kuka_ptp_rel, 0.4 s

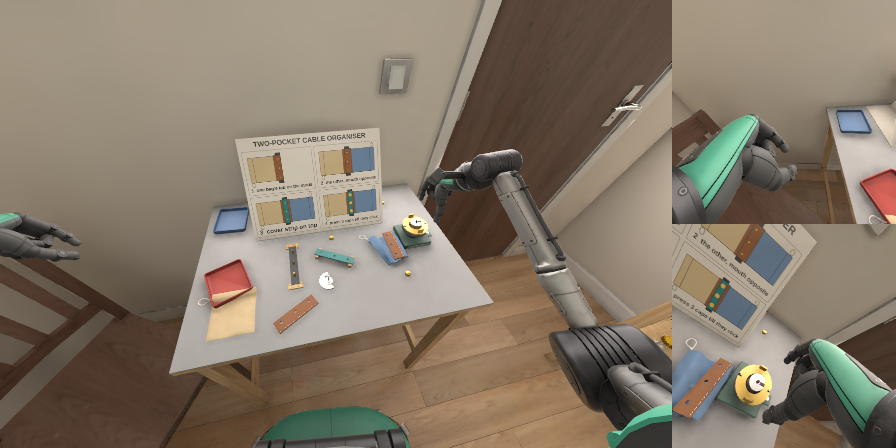R joints 35 33 -10 94 35 -78 4, 596 -300 131, 2 1 -100, 99 13 2, 53, tips 15 0 126, 15 91 126, 6 43 73, -10 40 65, -21 39 59. L joints -19 51 45 114 65 -67 33, 439 486 200, 25 -37 -89, -86 -50 -3, 11, tips 15 -28 125, 15 -65 126, 7 -44 74, -10 -40 66, -21 -39 59. Torso joints 249. Base. Camera 137 -5 544, 70 -5 -71, -6 -100 1

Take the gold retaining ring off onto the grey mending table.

R: PTP_REL {A1 -0.04, A2 -0.13, A3 -0.12, A4 -0.48, A5 -0.10, A6 0.46, A7 -0.17}
R: GRIP(58.5)
R: SET_thumb({thumb_x 0.0, thumb_y 0.4, thumb_z 0.1})
R: SET_index({index_x 0.0, index_y 0.2, index_z 0.5})
L: PTP_REL {A1 0.04, A2 0.05, A3 -0.08, A4 -0.05, A5 -0.02, A6 0.03, A7 0.03}
